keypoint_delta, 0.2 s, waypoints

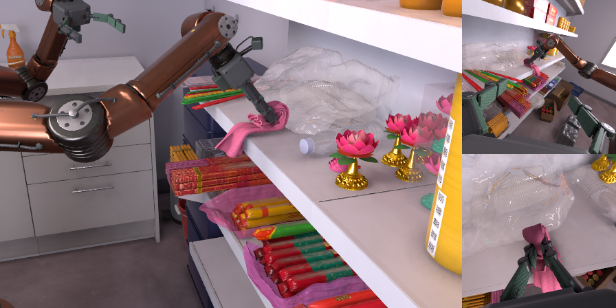R 96 373 1147, 59 78 20, 32 0 -95, 12. L -361 228 1414, 73 30 -61, -66 7 -75, 138. Camera 1491, 0 39 92, 100 -1 0

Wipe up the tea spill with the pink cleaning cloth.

R507506458499503494496503503 L500500499500500501500500501
